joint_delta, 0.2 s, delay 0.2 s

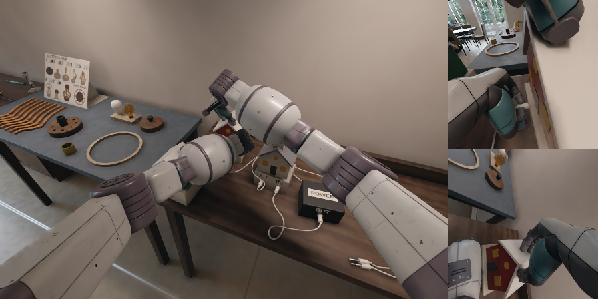R joints 74 18 -57 72 25 -73 13, 917 -78 209, 18 -38 -91, 92 40 2, 44, tips 13 26 152, 30 86 154, 6 94 153. L joints 72 2 -77 52 18 -86 136, 884 -35 23, 39 -12 -91, -28 -96 0, 0, tips 22 -44 133, 27 -70 136, 9 -56 78. Torso joints 552. Base. Camera 130 -5 702, 76 -6 -64, -8 -100 0

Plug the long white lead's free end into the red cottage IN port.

R505503506500506491499501t508497501i500508501m500500501 L503505501513498491503500t500501500i500499500m500500500 T498 B500500500
